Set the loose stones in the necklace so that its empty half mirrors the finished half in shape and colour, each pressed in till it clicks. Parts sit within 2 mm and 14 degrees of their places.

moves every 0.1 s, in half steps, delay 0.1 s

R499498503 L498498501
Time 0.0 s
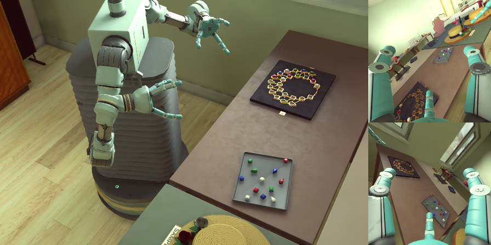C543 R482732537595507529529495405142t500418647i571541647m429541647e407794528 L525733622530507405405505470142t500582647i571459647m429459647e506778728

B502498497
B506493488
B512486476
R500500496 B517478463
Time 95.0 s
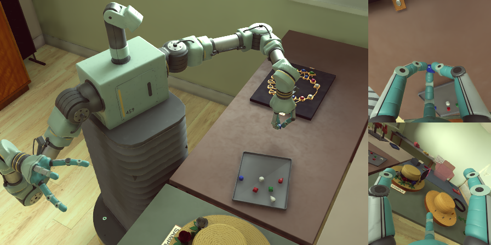C543 R406731443589507456456495410142t500418647i571541647m429541647e345794488 L583788555500600500598500480011t500513646i511493646m488492647e568729622

L522498592500456500500
L522498592500456500500i494505496m508506495
L522498592500456500500
L522498592500456500500
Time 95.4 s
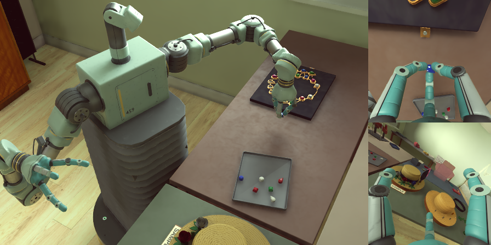C543 R406731443589507456456495410142t500418647i571541647m429541647e345794488 L587788572500600500600500507011t500513647i512493646m488493646e561728635

L522498592500456500500
L522502590500458500500
L522506590502458500500
L519510581502458500500e469498541
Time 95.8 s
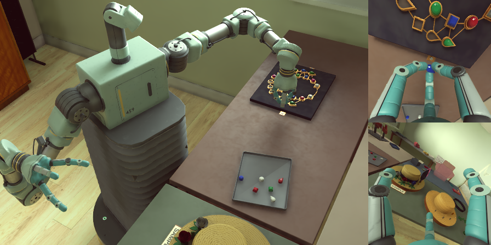C543 R406731443589507456456495410142t500418647i571541647m429541647e345794488 L592789588500600499594500534011t500513647i512493646m488493646e554725646

L516514569500458500500
L510518549500464498500
L507518532500474498500
L501514514500484500500
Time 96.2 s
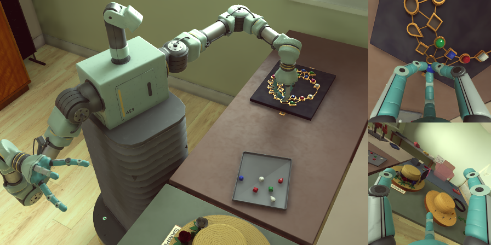C543 R406731443589507456456495410142t500418647i571541647m429541647e345794488 L595792600500600500583500556011t500513647i512494646m488493646e549725652

L499510506
L498506502
hold
hold
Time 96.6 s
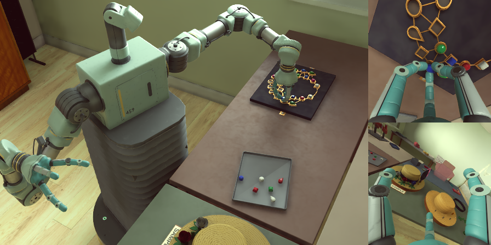C543 R406731443589507456456495410142t500418647i571541647m429541647e345794488 L595794601500600500580500560011t500513647i512494646m488493646e548725653

Li493504497m507506496
hold
hold
hold
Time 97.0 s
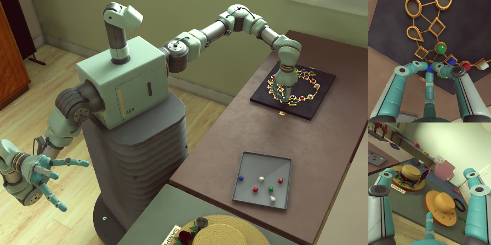C543 R406731443589507456456495410142t500418647i571541647m429541647e345794488 L595794601500600500580500560011t500513647i512493646m488493646e548725653

L498496500
L498496498
hold
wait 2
L498500502500506498500
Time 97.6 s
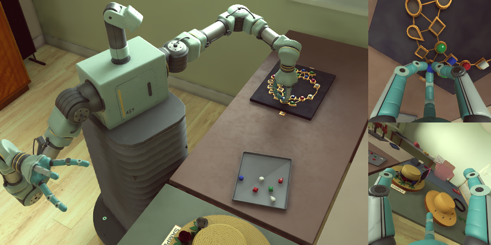C543 R406731443589507456456495410142t500418647i571541647m429541647e345794488 L595794601500600500580500560011t500513647i512493646m488493646e548725652

L498502502500512498500
L498506502
L498506500
L498504500
